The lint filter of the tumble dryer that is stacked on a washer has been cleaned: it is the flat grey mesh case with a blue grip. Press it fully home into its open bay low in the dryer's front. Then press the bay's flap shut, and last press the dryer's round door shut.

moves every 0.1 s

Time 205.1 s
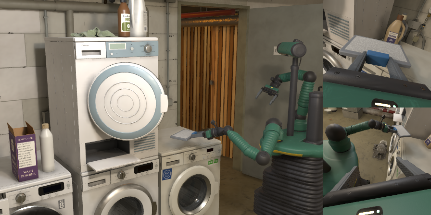C511 R702618928438559448424472558110e777567893 L560669867417525550552500585059e662682777

B476568482
B476568482
B475569482
B475569482
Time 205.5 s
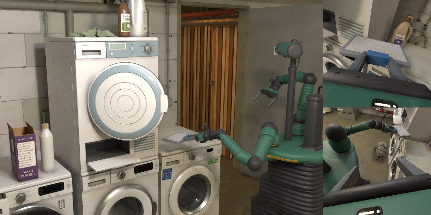C511 R690618897435559452428472563110e764567862 L544669845421525555557500582059e643682753

B475569481
B474570481
B474570482
B475570482
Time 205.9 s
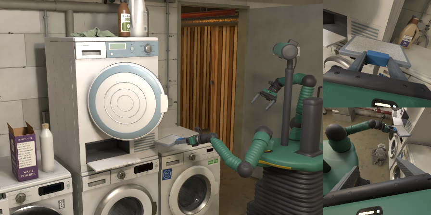C511 R677618870432559456431472567110e749567831 L529669827424525560562500579059e622682729

B475569481
B475569481
B475569482
B475568482
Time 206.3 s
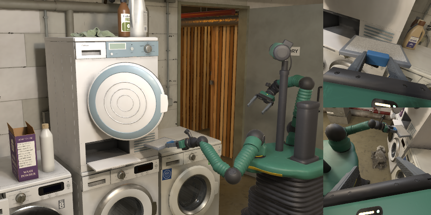C511 R663618844430559460435472571110e732567801 L512669810428525564566500575059e600682706

B476567482
B476566483
B476565483
B477564483
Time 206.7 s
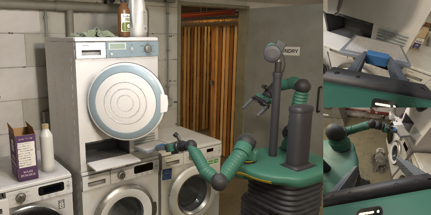C511 R650618823428559463439472574110e715567773 L498669796431525568570500571059e577682686

B477563483
B477561484
B478560484
B479558484
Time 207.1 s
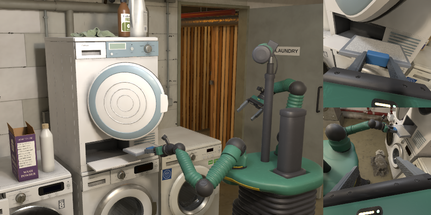C511 R634618799426559468443472577110e698567748 L480669780435525572574500567059e555682668

B480556485
B480554486
B480553486
B481550487
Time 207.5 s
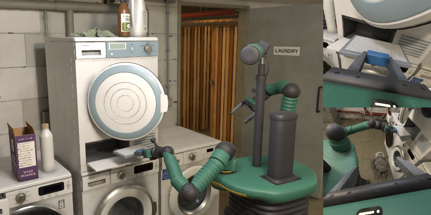C511 R620618781425559471447472580110e681567726 L465669769438525574577500564059e535682653

B483548488
B484546488
B484543488
B485540489
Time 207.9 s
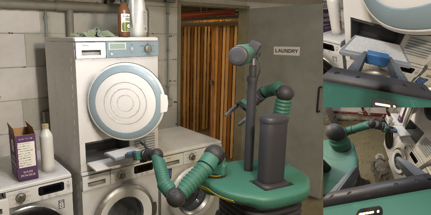C511 R607618766424559474450472582110e666567709 L452670760441526577579500561059e518682642

B486538490
B487536491
B487533491
B488530492
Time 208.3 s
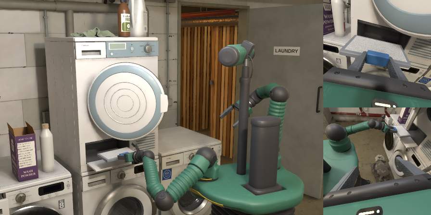C511 R598618756423559476452472583110e654567696 L443669754443525578581500559059e504683633

B490527493
B491524494
B492521494
B494518495
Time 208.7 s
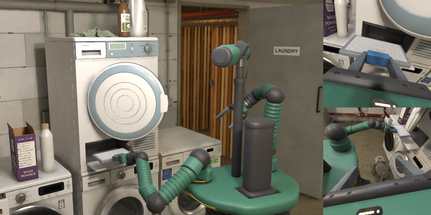C511 R591618748423559477454472584110e646567687 L436669749445525579582500557059e494683627

B495515496
B495512497
B496509498
B498506498
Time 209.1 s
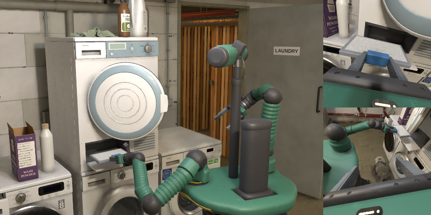C511 R587618744422559478454472584110e641567683 L432669747446525580583500556059e489683624

hold
hold
hold
hold
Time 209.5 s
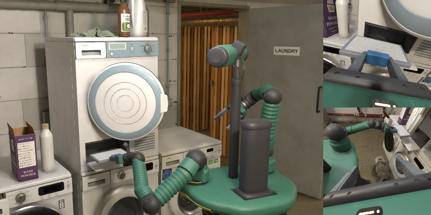C511 R587618745422559478455472585110e641567682 L433669748446525580583500556059e489683624

hold
hold
hold
hold
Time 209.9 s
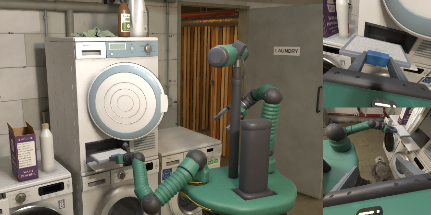C511 R587618744422559478455472584110e641567682 L432669747446525580583500556059e489683624

L499504514
L497510530
L496515542
L494516547
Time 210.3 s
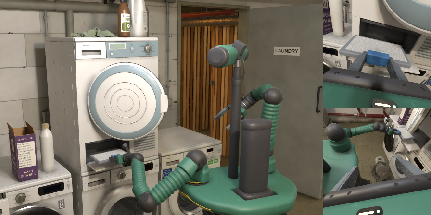C511 R587618744422559478455472584110e641567682 L430675761446526580583499556059e485685634

L492515548500499501500
L489513547
L485510545e491502543
L482508542502500501500
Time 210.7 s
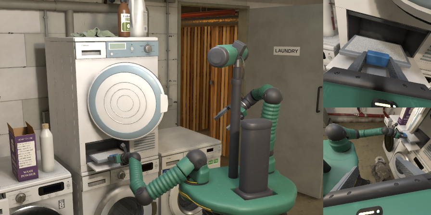C511 R587618744422559478455472585110e641567682 L424681781445526579582500557059e479686652

L478505540
L476503538502500502500
L476502537
L476502536
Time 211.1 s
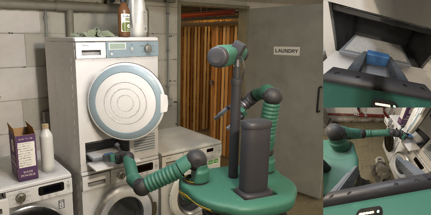C511 R587618744422559478455472585110e641567682 L413684799445524580582500557059e475681669

L480502530
L485503523499499500500
L488504519498499499500
L489503517497500498500
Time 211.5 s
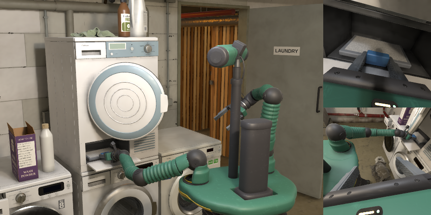C511 R587618744422559478455472585110e641567682 L406687809445527579582500557059e474674682

L492502513
L494499510499500499500
L495498508
L496497507
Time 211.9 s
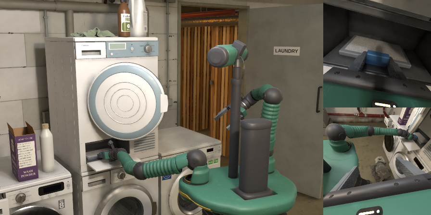C511 R587618744422559478455472584110e641567682 L402689814446529579582500557059e474668689

L496498507
L496497507
hold
hold
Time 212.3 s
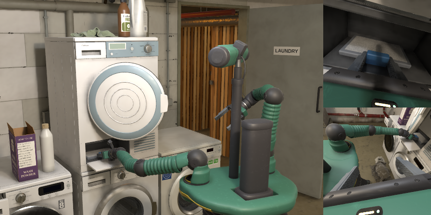C511 R588618744422559478455471584110e641567682 L402688815446530579583500556059e475665692

L497498504
hold
hold
L499498502
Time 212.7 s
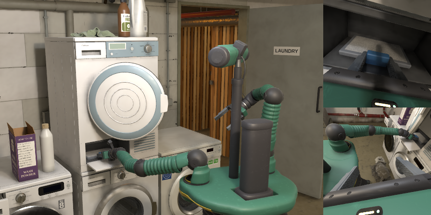C511 R588618744422559478455471584110e641567682 L402688815446530579583500556059e475665692

L501499499501499501516
hold
hold
hold
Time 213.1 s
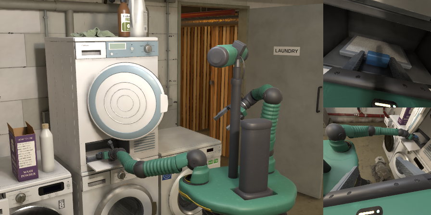C511 R587618744422559478455472584110e641567682 L402689815446529579582500557075e475666692

L503498498
L510498488
L518497476e497521469
L522495467e499525461
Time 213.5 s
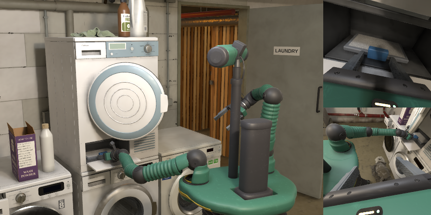C511 R587618745422559478455472584110e641567682 L405689810445529578582500557075e474671684

L523495463
L522495459
L521495456500500500460
L521495453499501500460
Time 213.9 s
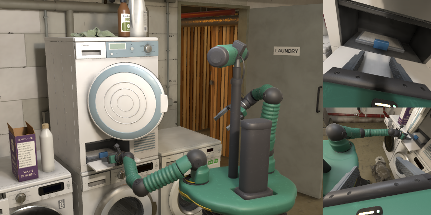C511 R587618744422559478455472584110e641567682 L415687790445529578582500558067e475680665

L520494451499501500460e510512454
L519494451500500499460
L519495453500500499460
L518496457499501500469
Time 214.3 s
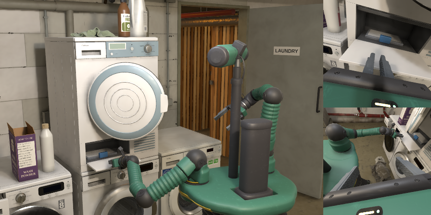C511 R587618744422559478455472584110e641566682 L423685769445529578582500558009e480686646

L515496465
L509497480
L503498493
L501499499
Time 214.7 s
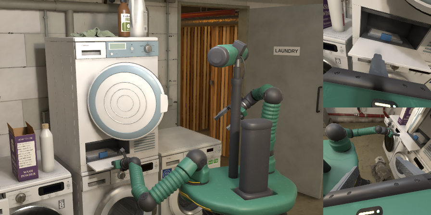C511 R587618744422559478455472584110e641566682 L426684762445529579582500557000e484686636

hold
L500501498
L495512495500500499500
L490526492499500498500
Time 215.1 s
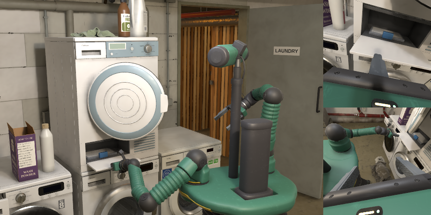C511 R587618744422559478455472584110e641566682 L424688761446530578582500557000e484686636

L485536489498500498500e507507495
L481540490497500498500
L477529504
L475513518499500499500
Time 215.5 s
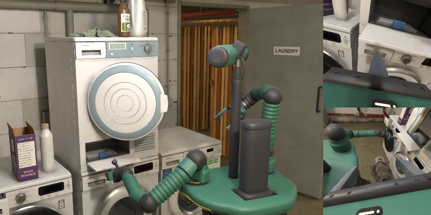C511 R587618744422559478455472584110e641567682 L416702759447533578582499557000e485687636

L478494524
L484477523499501500500
L490464517499502500500
L494457511499503500500
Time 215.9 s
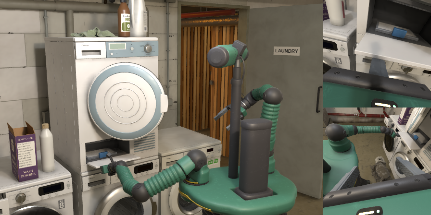C511 R587618744422559478455472584110e641567682 L408693769449535578584499555000e476677644

L492457511498504499500e481460509
L489461516498504499500
L485466521498504499500
L484469524498505499500
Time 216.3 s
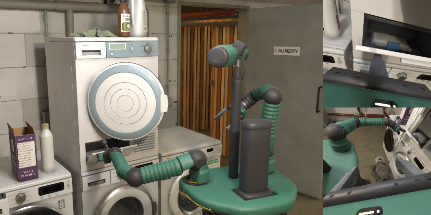C511 R587618744422559478455472585110e641567682 L403678776455539580587500549000e469660650

L484474524498505499500
L485479523498504499500
L487484520499503500500
L489489517499502500500
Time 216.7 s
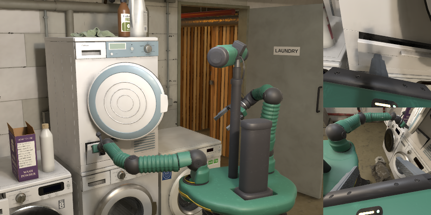C511 R587618744422559478455472584110e641567682 L397672785460541582590499544000e466649663

L491494512499501500500
L494496509500501500500
L495497508500501500500
L496497507
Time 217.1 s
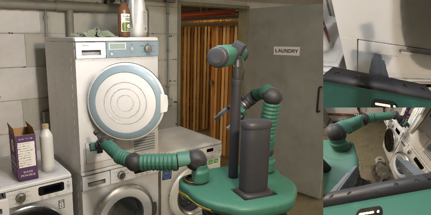C511 R587618744422559478455472584110e641567682 L393671790462543582591499542000e466649672

L498497504
L498497504500500501500
hold
hold
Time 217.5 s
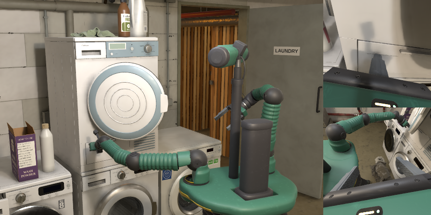C511 R588618744422559478455472584110e641567682 L393671790463543582591499542000e466648673

L508492491500501500500
L519486478499502500500
L529483465498503500500
L535479459498504499500e502494450
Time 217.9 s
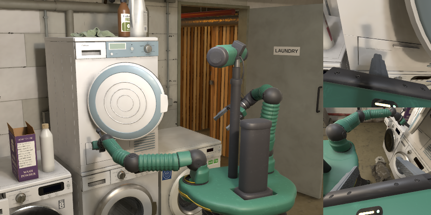C511 R587618745422559478454472584110e641567682 L401665780465545582592500539000e466646661

L538478459498504498500
L539477463497505498500
L542476468497505499500
L545475473497504499500
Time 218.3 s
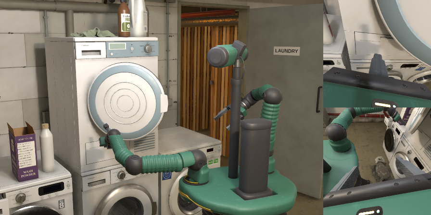C511 R587618744422559478455472584110e641567682 L417656765470548582594500534000e469641641

L548473478497504499500
L549472484498505498500
L550472490498504498500e509483484
L551471495498504499500e507482491
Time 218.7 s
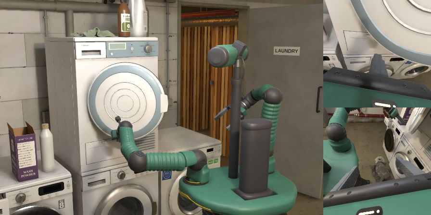C511 R587618744422559478455472584110e641567682 L438644759475551582596500530000e473633631

L551470498
L551471499499503499500
L551471500498504499500
L550471501
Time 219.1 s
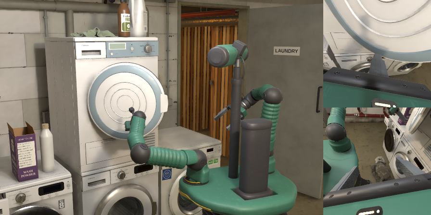C511 R587618744422559478455472584110e641566682 L458632759478552582597500525000e477623629

L545474505499503499500
L538479510
L526486518499502500500
L514493524
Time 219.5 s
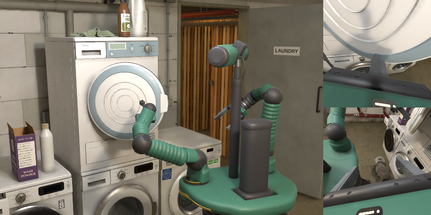C511 R587618744422559478455472584110e641567682 L472624764481554582597500523000e478613634

L507497528
L505498530501499500500
L504498536
L503498543500498500500
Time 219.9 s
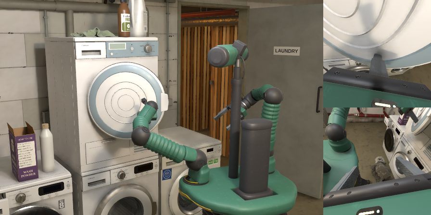C511 R587618744422559478455471584110e641567682 L474624779480554582597499524000e477607646

L500498548500497500500
L498498549501497500500
L495498548501497501500
L491497547501497501500
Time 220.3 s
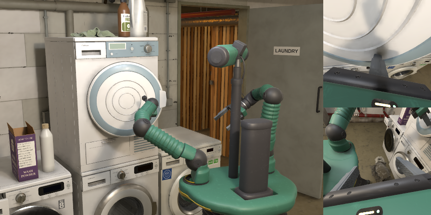C511 R587618745422559478455472585110e641567682 L472624798477554581596499527000e477602667

L488497546501497501500
L485497545501497501500
L485498538
L487498530501498500500
